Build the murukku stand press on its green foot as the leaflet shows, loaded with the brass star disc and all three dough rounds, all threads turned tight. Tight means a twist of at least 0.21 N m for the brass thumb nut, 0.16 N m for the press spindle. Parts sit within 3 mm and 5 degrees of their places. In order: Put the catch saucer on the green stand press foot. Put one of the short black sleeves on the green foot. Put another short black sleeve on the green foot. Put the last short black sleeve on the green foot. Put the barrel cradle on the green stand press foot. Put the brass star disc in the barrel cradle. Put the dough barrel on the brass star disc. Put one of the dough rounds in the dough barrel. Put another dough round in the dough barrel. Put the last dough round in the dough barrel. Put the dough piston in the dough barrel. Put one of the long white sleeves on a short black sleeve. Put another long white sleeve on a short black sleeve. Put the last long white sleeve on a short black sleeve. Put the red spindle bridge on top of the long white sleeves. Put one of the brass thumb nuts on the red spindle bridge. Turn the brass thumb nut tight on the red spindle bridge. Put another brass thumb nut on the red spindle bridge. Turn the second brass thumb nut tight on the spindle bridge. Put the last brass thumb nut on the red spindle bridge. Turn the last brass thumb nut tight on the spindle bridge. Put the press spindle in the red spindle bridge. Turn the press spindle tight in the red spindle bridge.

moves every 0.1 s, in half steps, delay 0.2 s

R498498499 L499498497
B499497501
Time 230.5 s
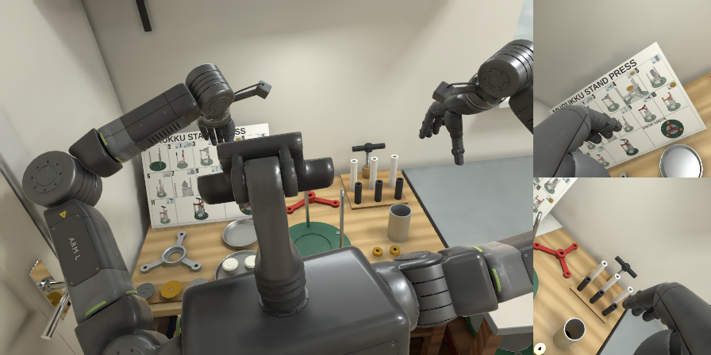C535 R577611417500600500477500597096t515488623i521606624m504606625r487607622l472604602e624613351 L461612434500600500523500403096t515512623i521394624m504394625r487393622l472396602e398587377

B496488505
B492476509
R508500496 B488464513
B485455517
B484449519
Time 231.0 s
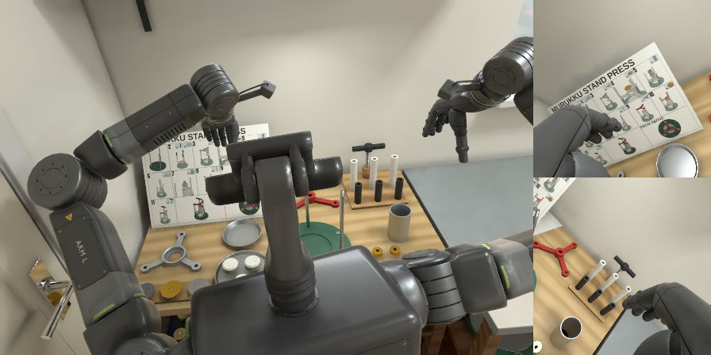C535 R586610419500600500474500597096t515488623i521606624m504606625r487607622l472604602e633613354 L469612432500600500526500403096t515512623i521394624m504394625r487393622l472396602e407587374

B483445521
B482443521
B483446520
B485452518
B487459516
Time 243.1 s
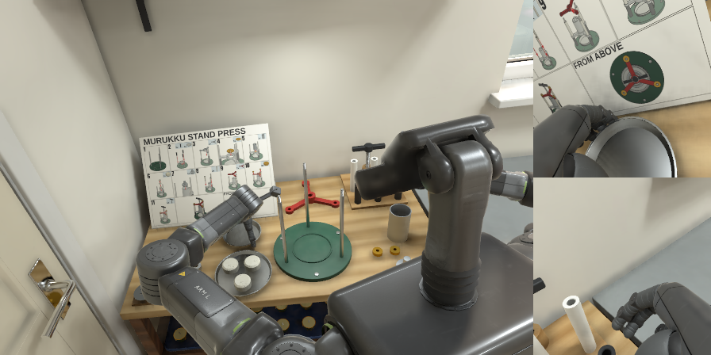C535 R584673478465575556585501552035t515522624i524572625m506572625r490540566l479539560e650647406 L456698456501600499552499415096t516515622i522386620m504390623r487392621l472396603e433633365

L526422491500506500500t500482502i499515505m500509502r500504501e498456499
L536402492502506501500t502519498i501492499m500493500r499495498l500498499
L538394491500506500500t502522497i501488497m500491499r499493498l500497498
L525430493500504500500m500493499
Li500496499r500498499
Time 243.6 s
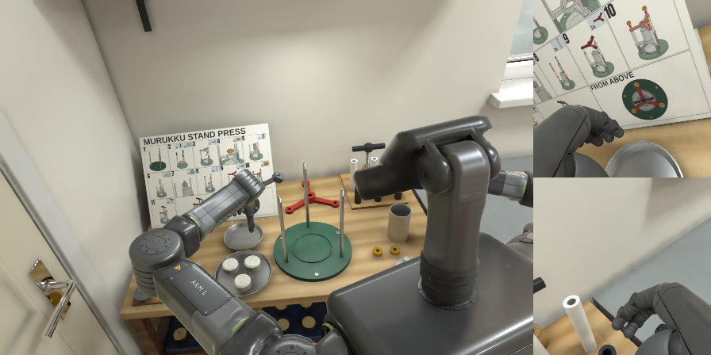C535 R584673478465575556585501552035t515522624i524572625m506572625r490540566l479539560e650647406 L461680455500600500550500413092t515505625i521398625m504396625r488395622l472395602e433623365

hold
L499498497t500502499i500499499m500498499r500498499l500496497
L495496496500496500500t500507496i500494496m500493496r500493496l501496497
L491496495500490500500t498509495i500490494m500490494r500491494l500491493
L482512492500484500500i500492495r500493495
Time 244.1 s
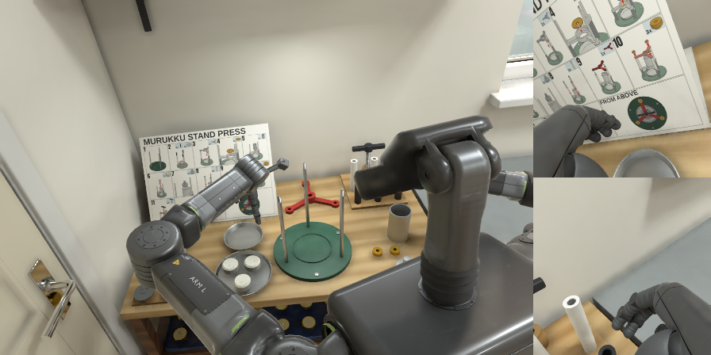C535 R584673478465575556585501552035t515522624i524572625m506572625r490540566l479539560e650647406 L464674454500600500549500413096t515515621i521392623m504390624r488390620l473394601e433621365

L472530489500476500500t499504498
L472546489500472500500t501502499m500499499
L480550492500472500500l499496497
L489546495500476500500
L493540496500482500500
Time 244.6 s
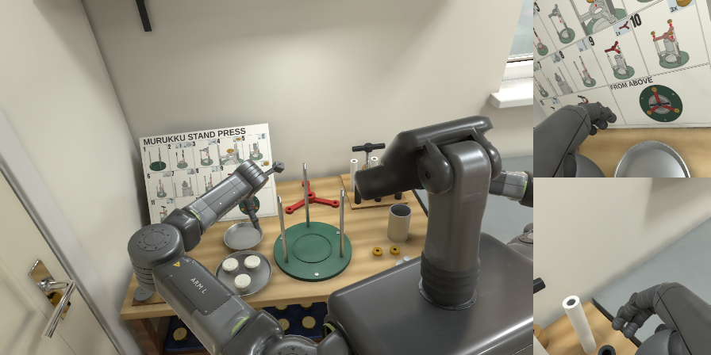C535 R584673478465575556585501552035t515522624i524572625m506572625r490540566l479539560e650647406 L458681453500600500564500423096t514524617i521382617m504381618r487382614l473388597e433625365

L495526496502490501500
hold
hold
hold
L501522498498500499500e506504506
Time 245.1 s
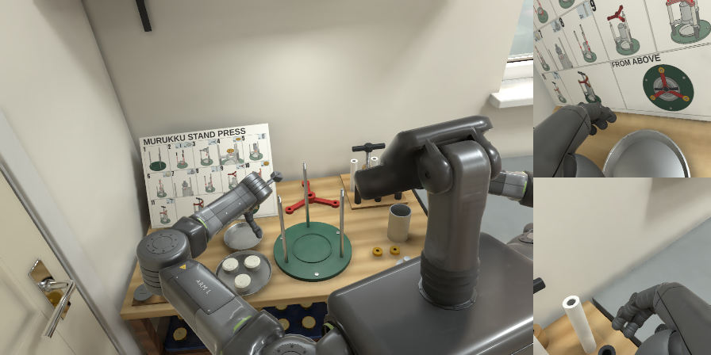C535 R584673478465575556585501552035t515522624i524572625m506572625r490540566l479539560e650647406 L457688452500600500572500431096t515524616i521382617m504381618r487382614l472385594e434629367

L501544498
L501550498
L501540498
L499522497
hold
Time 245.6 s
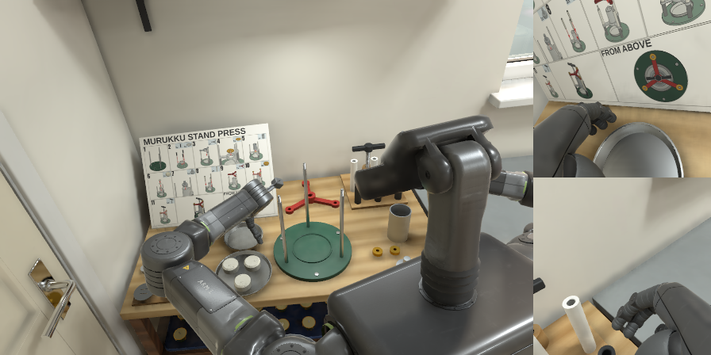C535 R584673478465575556585501552035t515522624i524572625m506572625r490540566l479539560e650647406 L457697452500600499572499431096t515525616i521382617m504381618r487382614l472385594e436633368

hold
Lt500498501i500502502m500503502r500502502l500503502
Lt500494503i500508505m500505503r500507505l500505504
Li500505503m500505503r500505503l500505504
Li500506503m500505503r500506503l500505504
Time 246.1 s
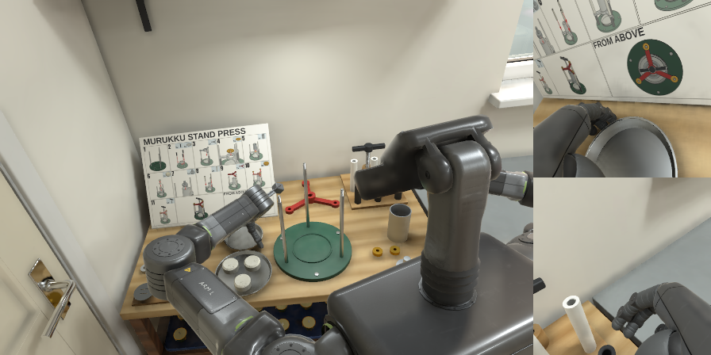C535 R584673478465575556585501552035t515522624i524572625m506572625r490540566l479539560e650647406 L457699452500600500572499431096t515522617i521385619m504384620r488384617l472388596e436633367

Lt500502499i500501500m500504503r500504502l500504503
Lm500502501r500504502l500503502
Lt500490503i500506502r500503502l500502502
Lt501478506i499512504m500504500
L501498498t501470507i499517505m500507501
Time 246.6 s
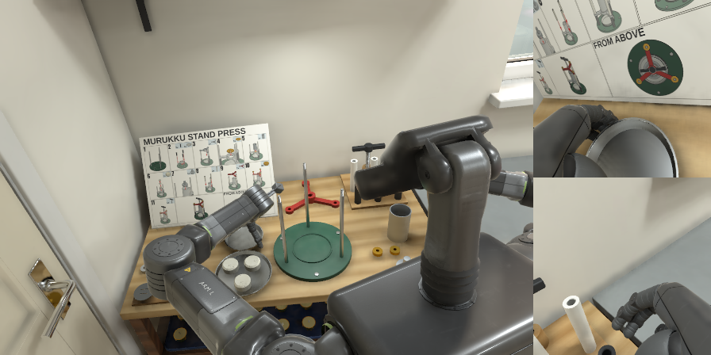C535 R584673478465575556585501552035t515522624i524572625m506572625r490540566l479539560e650647406 L457699452500600500572499431096t515521618i521387620m504389623r488391620l472393601e436633367

Lt500474506i499519506m500508501r500507502
Lt499473505i499521507m500510502l499500500
Li499521506
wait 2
L499482497
L501460498501500503500
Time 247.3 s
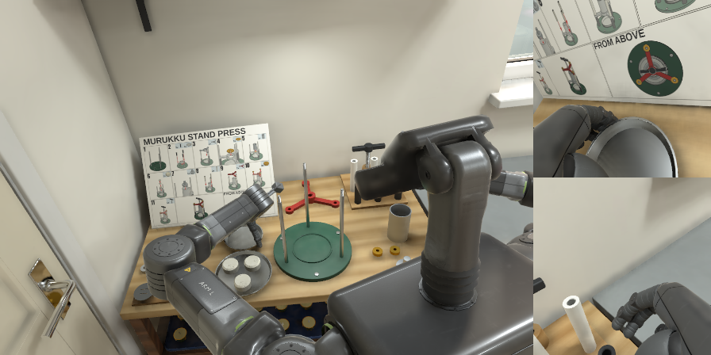C535 R584673478465575556585501552035t515522624i524572625m506572625r490540566l479539560e650647406 L457698452501600499572499431096t515518620i521387620m504390623r487392621l472397603e436633367

L509434499501508503500t497474504
L521418498500516500500t497476504r501506502l500499499e497456497
L532404499500518500500t496478503i500518505m501508501e502448501
L538404499500516500500t501482502i500508503m500505502r500500499l500496497e506450502
L542404499500516500500t502512500i500493500m500500501r500501499l500499500
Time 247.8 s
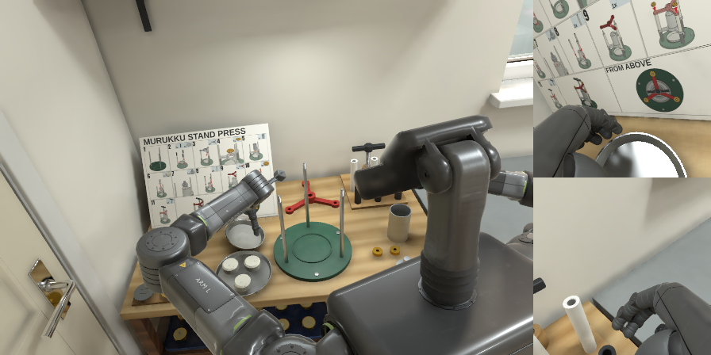C535 R584673478465575556585501552035t515522624i524572625m506572625r490540566l479539560e650647406 L461682453500600500566500425079t513496624i521405625m504398624r488397623l472399604e435624367

L539414497500512500500t502520498i500490499m500494501r500495499l499496498
L525450495500508500500t501520496i500489497m500492499r500494499l499496498
L506484495l500496498
Lm500498499
Ll500499499
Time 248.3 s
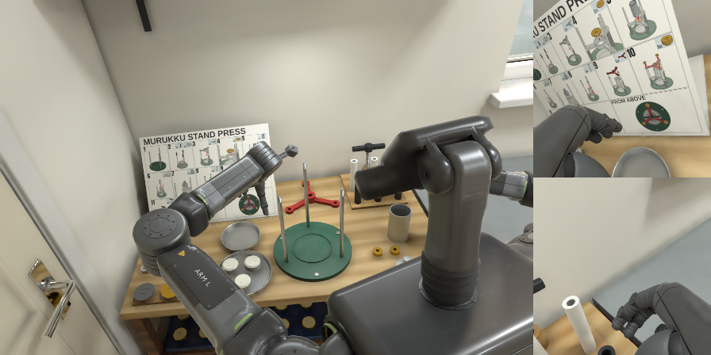C535 R584673478465575556585501552035t515522624i524572625m506572625r490540566l479539560e650647406 L469666452499600500559500419096t515513622i521395624m504392624r488391621l472394602e436617367

hold
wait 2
Lt500499500i501498499r500505501
Lt500499501i502499500m501501501r500529500l501513506
Lt500498501i503500500m502502501r501561479l504548503
Lr502559453l507565478
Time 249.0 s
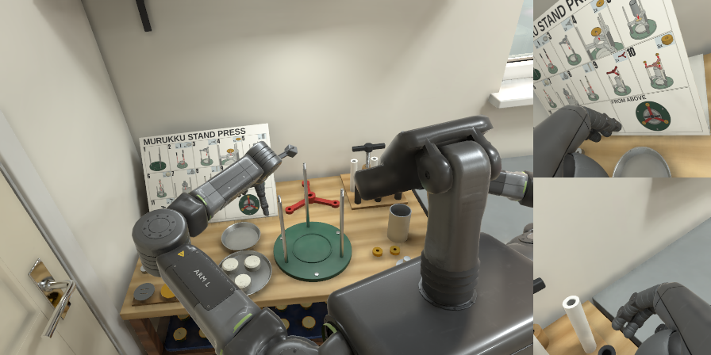C535 R584673478465575556585501552035t515522624i524572625m506572625r490540566l479539560e650647406 L468666452500600500559500419096t515514622i521395624m504391624r488395621l472394601e436617367

Lr502533450l505547457
Lr501507468l502518460
Ll500500481
Ll501500496
Ll501500498
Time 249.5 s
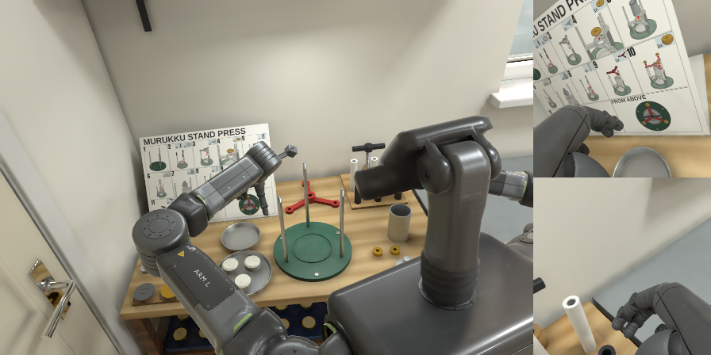C535 R584673478465575556585501552035t515522624i524572625m506572625r490540566l479539560e650647406 L468666452500600500559500419096t515513623i524394624m506393625r490460568l478462564e436617367

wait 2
Ll500500498
Lt500495501i500503501m500502500
L497498495502506501500t500488501i500510501m500507500
L492498493503514503500t500484501i500515501m500512500
L487500490505524504500t499487500i500512500m500512500
L485502489507532504500t499487500i500511500m500512500
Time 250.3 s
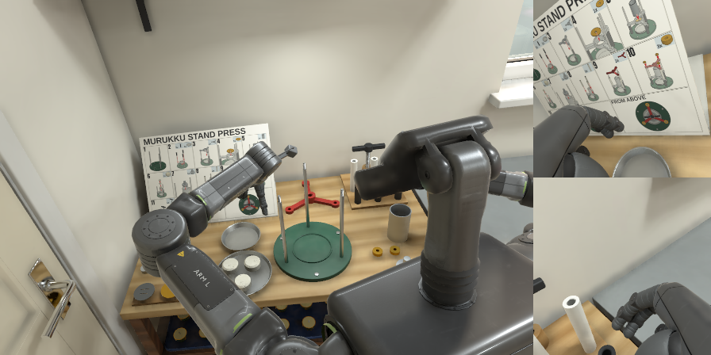C535 R584673478465575556585501552035t515522624i524572625m506572625r490540566l479539560e650647406 L468666452499600501556501417083t516501624i524405626m506400625r490460566l478461560e435617366

L485502489510536503500t500487500i500512500m500512500
L485500489510536503500t500487500i500512500m500512500
L481500486510536503500t500489500i500512500m500512500
L481502486510538501500t500491500i500512500m500512500
L479506485510538501500t500491500i500512500m500512500e468510454
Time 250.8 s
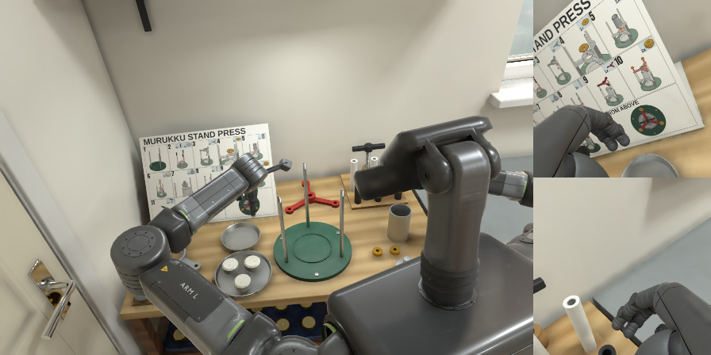C535 R584673478465575556585501552035t515522624i524572625m506572625r490540566l479539560e650647406 L464667450497600508531509405047t515483624i524422626m506418625r490460566l478461560e426621357

L476508484510538501500t500491500i500511500m500512500
L472510483509536499500t500492500i500506500m500511500
L468516482509536499500t500497500i500503500m500505500
L466522481509538499500t500501500i500502500m501500500
L463528478509538497500t501493498i499505499m500503499r500500499l501500499
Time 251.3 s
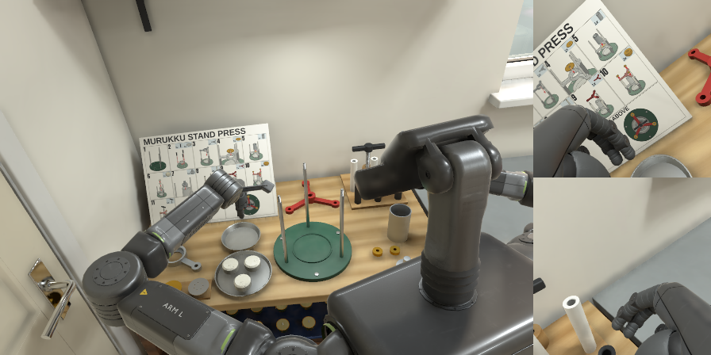C535 R584673478465575556585501552035t515522624i524572625m506572625r490540566l479539560e650647406 L457670447501598518494518402016t515470624i524438626m506437625r490460566l478461560e418624344

L460534479509538497500t500498500i500500499m500502500r501500500l501500500
L458536479511538497500t501493499i500503499m500504499r500500499l500500499
L460536481511538497500t500502501i500497501m500499501l500499500
L461536484509538497500i500498501r500500501l500500501
L467536485508538496500m500499500r500500501
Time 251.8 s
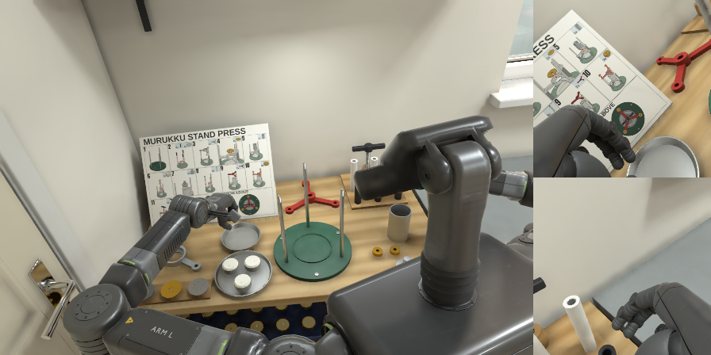C535 R584673477465575556585501552035t515522624i524572625m506572625r490540566l479539560e650647406 L449678442509597524466525410009t516465624i524441625m506440625r490460565l479461559e414633334

L473532487508538494500
L480526492508538494500
L487520494508534494500
L493514496508530496500
L497510497506526495500
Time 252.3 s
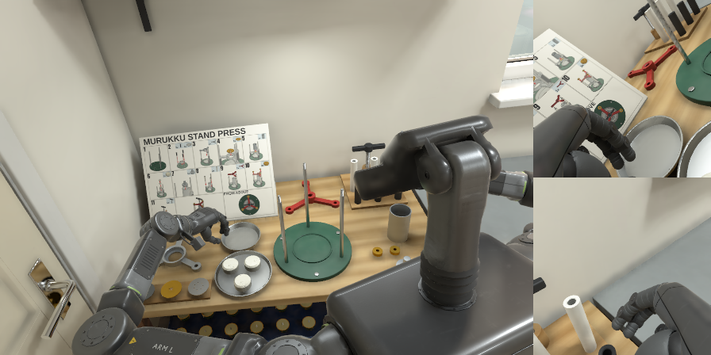C535 R584673477465575556585500552035t515522624i524572625m506572625r490540566l479539560e650647406 L442686440522594525440534428014t515468624i524439626m506439625r490460566l479461560e416645336

L498504499503516497500
hold
hold
L506512502
L511528505
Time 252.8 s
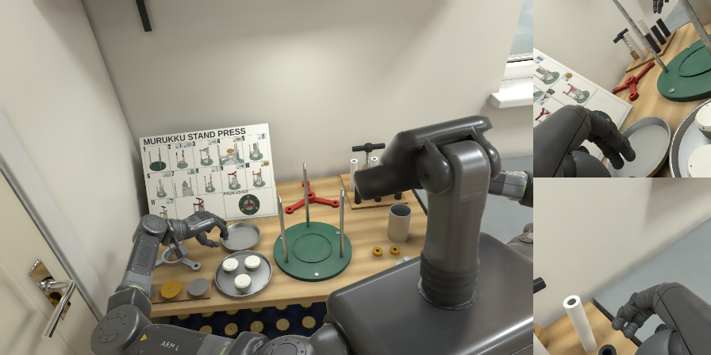C535 R584673478465575556585501552035t515522624i524572625m506572625r490540566l479539560e650647406 L441688440528593525431538439014t515468624i524439626m506439625r490460566l479461560e418648339

L512534508500502500500e508510515
L508530507e507508513
L509524505e507510511
L508518502
L504508501
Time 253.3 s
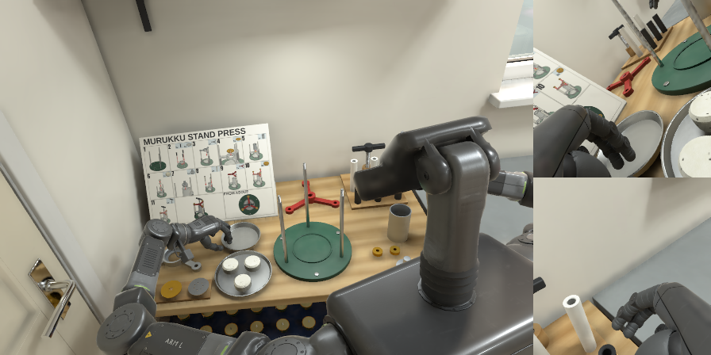C535 R584673478465575556585501552035t515522624i524572625m506572625r490540566l479539560e650647406 L443696442529593524430538439014t515468624i524439626m506439625r490460566l479461560e420651342

hold
Lt499501500
Lt499498500i500504499m500502500
Lt499496500i500506499m500504500
Li500505500m500504500
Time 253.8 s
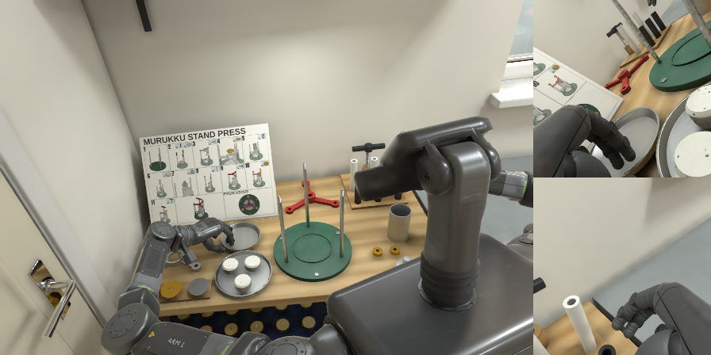C535 R584673478465575556585501552035t515522624i524572625m506572625r490540566l479539560e650647406 L444697442528593525430538439010t515465624i524441625m506440625r490460566l479461560e421651342

Lt500497500i500504500m500504500
L501500498t500497500i500504500m500504500
Lt500502500i500501500m500504500
Lm500502500
Lt501490497i499506498m500504498r500500499l500499499
Lt502478492i498511496m499508495r500500497l501500497
Lt504470486i497515493m499512492l501500497
Lm499512493r500500497l501499497
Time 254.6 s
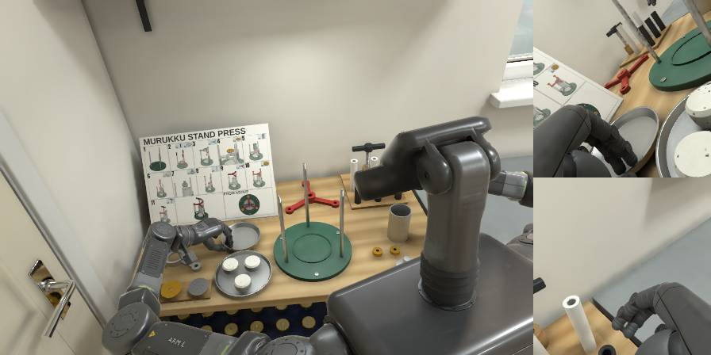C535 R584673478465575556585501552035t515522624i524572625m506572625r490540566l479539560e650647406 L444697442529593525430538439000t515461624i524446625m506446625r490460565l479461559e421651343

Li495515493r500500497l501500497
Lm498512494r500500497l500500498
Lr500500497l500500498
hold
Lm497513493r500499497l500499498
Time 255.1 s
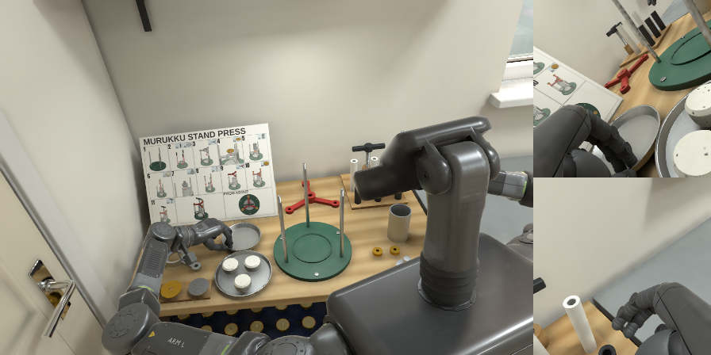C535 R584673477465575556585501552035t515522624i524572625m506572625r490540566l479539560e650647406 L444697442529593525430538439000t515460623i522447625m508446624r490460560l479461554e421651342

L501494498
L501486498
L500474500r500499498l500499498
L500466500
L500462500
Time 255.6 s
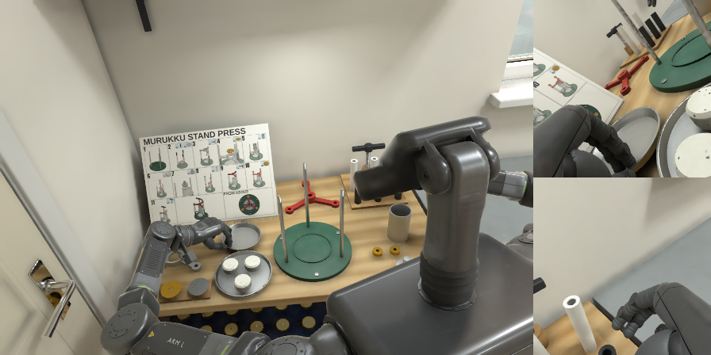C535 R584673478465575556585501552035t515522624i524572625m506572625r490540566l479539560e650647406 L444695442529593525430538439000t515460623i521446625m506446624r490459557l478459552e420650342

L500460500t504473487r499498499l500499500
L500466500
L500482500
Lt503475488
L501496498
